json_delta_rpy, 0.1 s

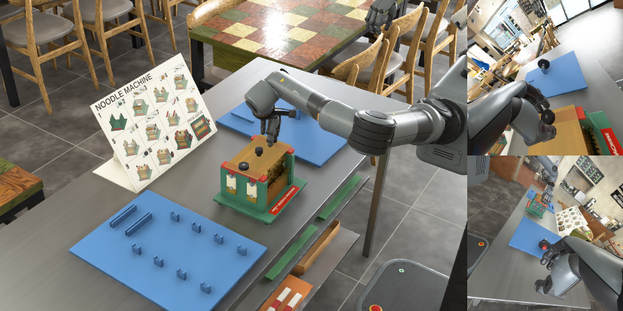R 468 -359 280, -1 -1 -100, 33 94 -1, 31, tips 17 23 123, 26 70 125, 6 70 125, -15 70 121. L 501 318 168, -2 -1 -100, -39 92 0, 36, tips 17 -21 123, 26 -73 125, 6 -73 125, -15 -73 121. Base. Camera -263 1582 1172, 47 -66 -59, -81 -58 0

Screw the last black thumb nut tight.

{"left": {"position": {"x": -0.6, "y": 0.0, "z": 0.3}, "rotation": {"roll": -0.1, "pitch": 0.3, "yaw": 10.0}, "grip": 0.38}}
